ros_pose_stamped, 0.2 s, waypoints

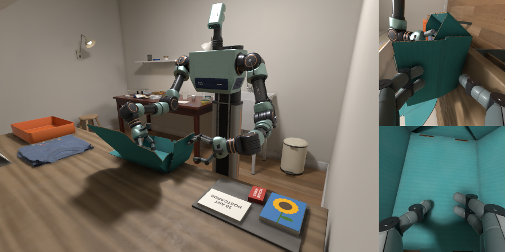R 610 -43 822, 0 55 -83, 98 17 11, 35, tips 0 -27 145, 12 26 146, -12 26 146. L 569 185 878, 29 -92 -26, -7 24 -97, 56, tips 0 37 145, 12 -38 146, -12 -35 146. Base. Camera 1211 644 1230, -77 -57 -29, -59 81 -2
right_pose: {position: {x: 0.6096, y: -0.0432, z: 0.8223}, orientation: {x: -0.605, y: -0.742, z: -0.224, w: 0.183}}
right_gripper: {position: 0.0354}
right_thumb: {thumb_x: 0.0000, thumb_y: -0.0265, thumb_z: 0.1448}
right_index: {index_x: 0.0115, index_y: 0.0260, index_z: 0.1462}
right_middle: {middle_x: -0.0115, middle_y: 0.0258, middle_z: 0.1460}
left_pose: {position: {x: 0.5694, y: 0.1854, z: 0.8781}, orientation: {x: -0.120, y: 0.783, z: -0.603, w: 0.094}}
left_gripper: {position: 0.0564}
left_thumb: {thumb_x: 0.0000, thumb_y: 0.0368, thumb_z: 0.1450}
left_index: {index_x: 0.0115, index_y: -0.0381, index_z: 0.1463}
left_middle: {middle_x: -0.0115, middle_y: -0.0354, middle_z: 0.1462}
base: {forward: 0.0000, left: 0.0000, turn_left: 0.000}

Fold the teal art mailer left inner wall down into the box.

right_pose: {position: {x: 0.6073, y: -0.0442, z: 0.8104}, orientation: {x: -0.605, y: -0.743, z: -0.219, w: 0.185}}
right_gripper: {position: 0.0451}
right_thumb: {thumb_x: 0.0000, thumb_y: -0.0333, thumb_z: 0.1464}
right_index: {index_x: 0.0115, index_y: 0.0264, index_z: 0.1463}
right_middle: {middle_x: -0.0115, middle_y: 0.0316, middle_z: 0.1476}
left_pose: {position: {x: 0.5847, y: 0.1671, z: 0.8840}, orientation: {x: -0.068, y: 0.815, z: -0.574, w: 0.047}}
left_gripper: {position: 0.0607}
left_thumb: {thumb_x: 0.0000, thumb_y: 0.0384, thumb_z: 0.1450}
left_index: {index_x: 0.0115, index_y: -0.0421, index_z: 0.1473}
left_middle: {middle_x: -0.0115, middle_y: -0.0361, middle_z: 0.1462}
base: {forward: 0.0001, left: 0.0000, turn_left: 0.000}
